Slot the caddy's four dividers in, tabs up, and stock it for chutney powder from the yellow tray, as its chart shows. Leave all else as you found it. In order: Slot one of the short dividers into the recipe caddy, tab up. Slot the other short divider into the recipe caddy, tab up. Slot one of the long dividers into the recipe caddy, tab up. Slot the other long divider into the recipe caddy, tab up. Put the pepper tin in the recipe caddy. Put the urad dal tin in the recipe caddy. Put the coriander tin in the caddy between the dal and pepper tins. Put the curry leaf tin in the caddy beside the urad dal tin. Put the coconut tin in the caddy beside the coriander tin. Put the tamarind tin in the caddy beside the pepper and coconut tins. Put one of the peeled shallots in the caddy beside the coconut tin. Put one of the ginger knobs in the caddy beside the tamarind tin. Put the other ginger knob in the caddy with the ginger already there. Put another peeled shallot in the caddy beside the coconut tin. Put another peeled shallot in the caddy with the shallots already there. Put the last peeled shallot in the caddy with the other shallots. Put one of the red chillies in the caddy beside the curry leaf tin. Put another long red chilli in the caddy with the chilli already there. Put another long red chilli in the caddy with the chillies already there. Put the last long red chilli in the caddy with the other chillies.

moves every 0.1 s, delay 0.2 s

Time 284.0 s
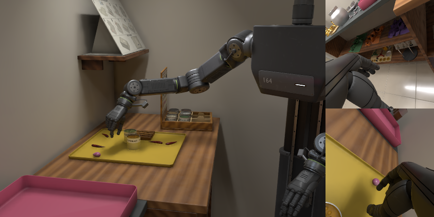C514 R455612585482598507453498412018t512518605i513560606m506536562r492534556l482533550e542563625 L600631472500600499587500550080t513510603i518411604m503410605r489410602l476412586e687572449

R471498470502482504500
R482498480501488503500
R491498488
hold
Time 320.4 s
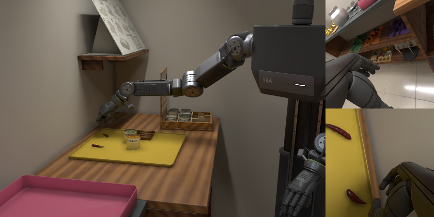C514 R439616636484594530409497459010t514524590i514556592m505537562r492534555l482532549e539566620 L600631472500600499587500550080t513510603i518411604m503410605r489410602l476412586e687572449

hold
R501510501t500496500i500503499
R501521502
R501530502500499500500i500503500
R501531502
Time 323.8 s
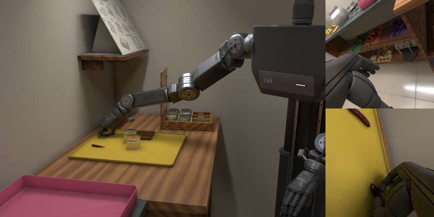C514 R439631636483594530409497459004t514526590i515550591m505537555r492534550l483533545e534568614 L600631472500600500587500550080t513510603i518411604m503410605r489410602l476412586e687572449

R535479506499500501500t500502500i500498500l500501500
R553482509m500500501r500501500
R564484512499501502500r500500501l500500501
R570485515t500504499i500497499m500500502
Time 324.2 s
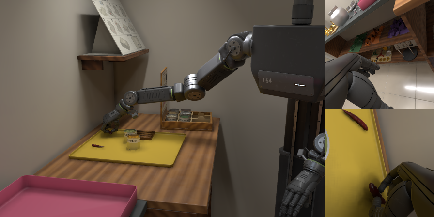C514 R445626637483594530409497459004t515526590i515549591m505537555r491535549l482534545e541569619 L599631472500600500587500550080t513510603i518411604m503410605r489410602l476412586e687572449

R572485517499501502500t501505498m500500501
R573486518499501502500i501496498r500501499
R572487519499501502500t501506498i501495498m500501499l500501499
R572487521499501503500m500501498e572497505
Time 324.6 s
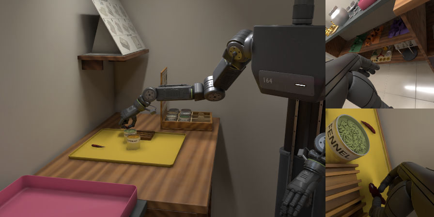C514 R466622641482594529409495459004t515526591i515549592m505537556r491535550l482534545e564572628 L600631472500600500587500550080t513510603i518411604m503410605r489410602l476412586e687572449

R571488522499500503500r500500499
R571489523498500504500t500505497r500500499
R570490524498501504500e564494490
R570490525498501504500e560498482
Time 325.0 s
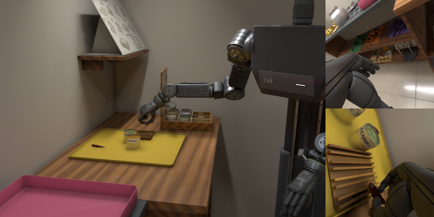C514 R488618647479594528409491460004t515526591i515548592m505538555r492535549l481535544e586571631 L600631472500600499587500550080t513510603i518411604m503410605r489410602l476412586e687572449

R570491525498501504500
R570491525498501504500
R570491525498501504500
R569491525498501504500
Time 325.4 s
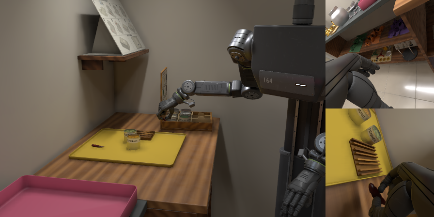C514 R509615655475593526409487461004t515526591i515548592m505538554r492535549l481535544e606570627 L600631472500600499587500550080t513510603i518411604m503410605r489410602l476412586e687572449

R569491524498501505500e539494475
R568491524498501505500e537487479
R567492523498501505500e536478486
R559498521e529473494
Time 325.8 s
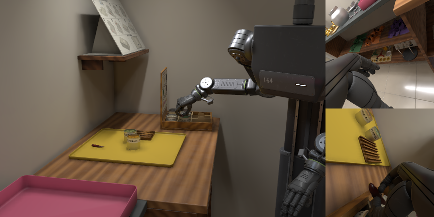C514 R530612662471592524409481462004t515526591i515548592m505538554r492535549l481535544e620567620 L600631472500600499587501550080t513510603i518411604m503410605r489410602l476412586e687572449

R543509516e519480498
R527514510500501501500t500505498i501497499e508489501
R513512505t500504498i500498499m500500501
R505507502500500500500r500500501l501499501
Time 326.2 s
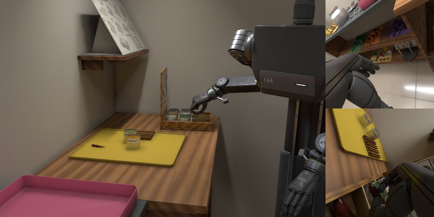C514 R548613668467591523410477463004t515526591i515548592m505538554r492535549l481535544e630560617 L600631472500600499587501550080t513510603i518411604m503410605r489410602l476412586e687572449

Rm500499502
Rr500499502
hold
hold
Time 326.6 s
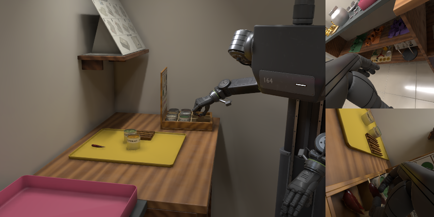C514 R550615669467591523410477463004t515526591i515549592m505537556r492535550l482534545e631559617 L600631472500600499587501550080t513510603i518411604m503410605r489410602l476412586e687572449

hold
hold
R497500500
hold
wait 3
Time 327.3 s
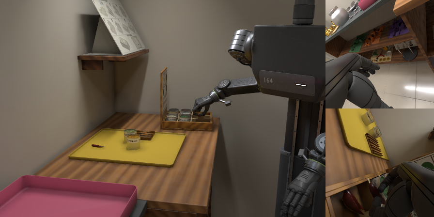C514 R550615669467591523410477463004t515526591i515549592m505537556r492534551l482534545e630559617 L600631472500600499587501550080t513510603i518411604m503410605r489410602l476412586e687572449

R499510499e498501502
R500519499e496502503
R500523499e495502504
R500521499e495502504
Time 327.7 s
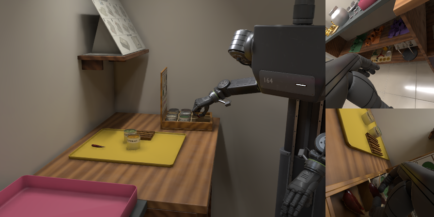C514 R549616669467591523410477463004t515526591i515549592m505537556r492534551l482534545e630559617 L600631472500600500587501550080t513510603i518411604m503410605r489410602l476412586e687572449

R500518499e496501503
R500515499e496501503
R500510499e497500502
Re498500502
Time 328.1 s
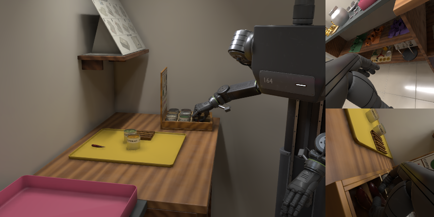C514 R549623669467591523410477463004t515526591i515549592m505537556r492534551l482534545e629560618 L600631472500600499587501550080t513510603i518411604m503410605r489410602l476412586e687572449

hold
hold
hold
Rt500503499
R499499500t500501500i500499500
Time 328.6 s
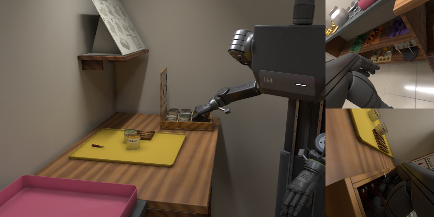C514 R550625669467591523410477463004t515526591i515549592m505537556r492534551l482534545e628560619 L600631472500600499587501550080t513510603i518411604m503410605r489410602l476412586e687572449

R499498500t500499500i500501500
R499497500t500499500i500502500
R500490500t500498500i500502500
R500482499t500497500i500503500e507485504
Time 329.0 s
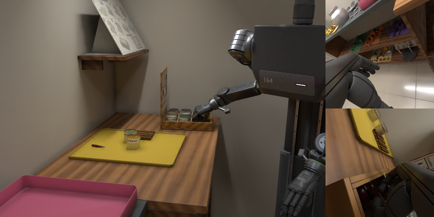C514 R549625669467591523410477463005t515526591i515549592m505537556r492534551l482534545e628560619 L600631472500600499587501550080t513510603i518411604m503410605r489410602l476412586e687572449

R498475498t500497500i499505500m500500502r500500502l500500501
R493473495500499500500t500499500m500500504r500499503l500499502e507484505
R478478487500496499500m500500505r500499504l500499502e500495504
R462484477501493497500l501499502e490508505
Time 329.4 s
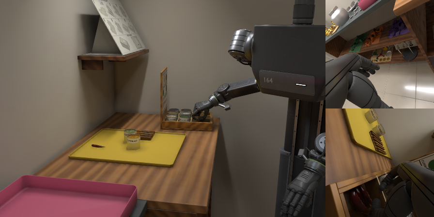C514 R549619669467591523410477463010t514523591i515554592m505537557r492534551l482534546e630557620 L600631472500600499587501550080t513510603i518411604m503410605r489410602l476412586e687572449

R448490469502490496500l500500501e480519506
R440494464503489495500l500500501e472527506
R437495462503488495500m500500501l500500501e465530506
R436495462503488495500r500500501l500500502e461524511
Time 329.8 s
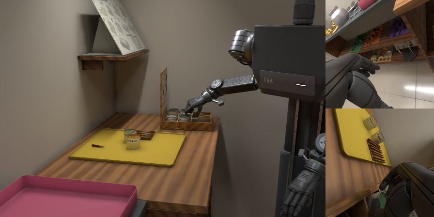C514 R538615662468592522412480456010t514523591i514556592m505537562r492533555l482533548e628557621 L600631472500600499587501550080t513510603i518411604m503410605r489410602l476412586e687572449

R436495462503488496500
R435495461503489496500e454515517
R435496460503489496500e449517514
R435496460503490496500e446516513
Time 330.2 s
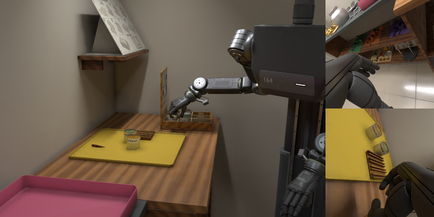C514 R518613651470593521418486445010t514523591i514556592m505536562r492533556l482533550e617565625 L600631472500600499587501550080t513510603i518411604m503410605r489410602l476412586e687572449

R435497461503490497500
R436498461503491497500
R436499460503492498500
R436500460503494498500
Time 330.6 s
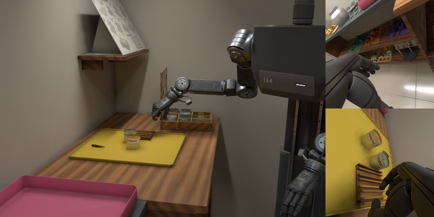C514 R498613639472594520424491436010t514523591i514556592m505536562r492533556l482533550e600569629 L600631472500600499587501550080t513510603i518411604m503410605r489410602l476412586e687572449

R436500460502495499500
R437501461502496499500
R437502461501497500500
R437503460501497500500
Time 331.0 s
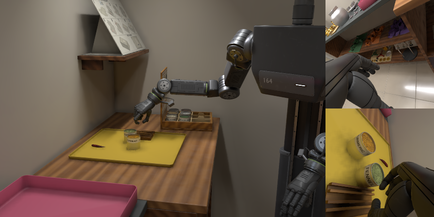C514 R478613626473594521428495430010t514523591i514556592m505536562r492533556l482533550e580571632 L600631472500600499587501550080t513510603i518411604m503410605r489410602l476412586e687572449

R437503460
R437503460501498500500
R437503461501498500500
R439502463
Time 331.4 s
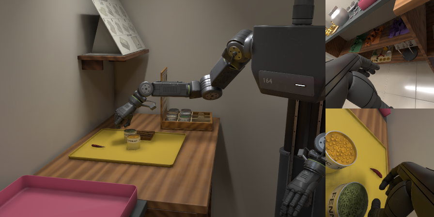C514 R458615614473594521431496428010t514523591i514556592m505536562r492533556l482533550e560571628 L600631472500600499587500550080t513510603i518411604m503410605r489410602l476412586e687572449

R446501467501498500500
R456500473
R472500482
R486499490
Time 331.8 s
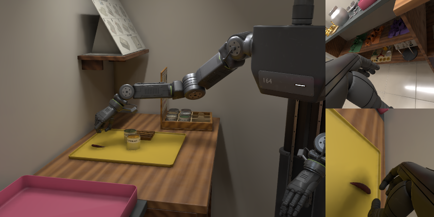C514 R439616603474594522432498427010t514523591i514556592m505536562r492533556l482533550e540568619 L600631472500600499587500550080t513510603i518411604m503410605r489410602l476412586e687572449

hold
hold
hold
hold
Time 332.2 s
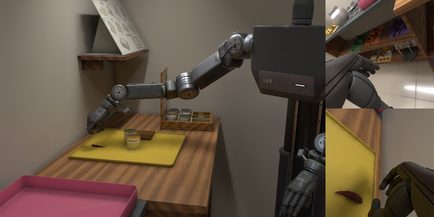C514 R433616600474594522432498426010t514523591i514556592m505536562r492533556l482533550e532567613 L600631472500600499587500550080t513510603i518411604m503410605r489410602l476412586e687572449

hold
hold
R502499500
R503499500
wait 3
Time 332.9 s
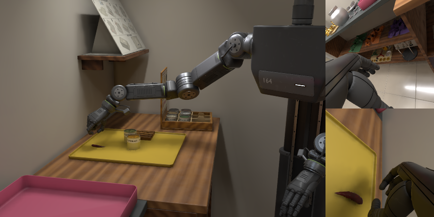C514 R433616600473594522432498426010t514523591i514556592m505536562r492533556l482533550e532567613 L600631472500600500587500550080t513510603i518411604m503410605r489410602l476412586e687572449

R502514500t500498500i500502500
R502528500500499500500t500497500i500503500
R502536500
R502534500
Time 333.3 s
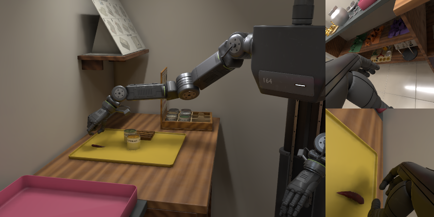C514 R434618600473594522432498426011t514523591i514556592m505536562r492533556l482533550e533567613 L600631472500600500587500550080t513510603i518411604m503410605r489410602l476412586e687572449

R502527500
R502520500
R502512500
R502506500
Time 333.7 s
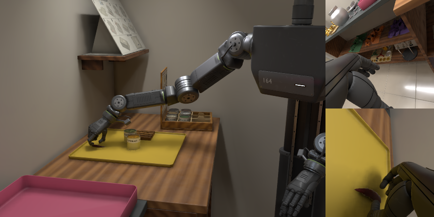C514 R434628600473594521433498426014t514521591i514558592m505536563r492533556l482533550e531570608 L600631472500600500587500550080t513510603i518411604m503410605r489410602l476412586e687572449

hold
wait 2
Rt500505500i500495500
R501500500
Ri500495500
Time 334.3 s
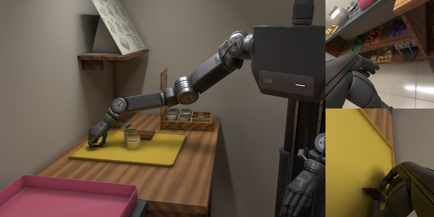C514 R434631600473594521433498426014t514520591i514558592m505536563r492533556l482533550e531570606 L600631472500600500587500550080t513510603i518411604m503410605r489410602l476412586e687572449

Ri501495500
Rt500501500i500495500
Rt500501500i500495500
Rt500499499i500499499
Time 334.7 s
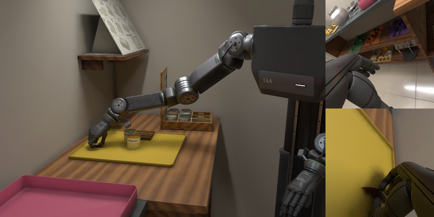C514 R434631600473594521433498426007t514525591i515553592m505536562r492533556l482533550e531570606 L600631472500600500587500550080t513510603i518411604m503410605r489410602l476412586e687572449

Rt501502498i501497498m500500498r500500498l501500498
Rm500500497
Rt501504499i501496499r500500497
Ri500497500m500500497l501500498
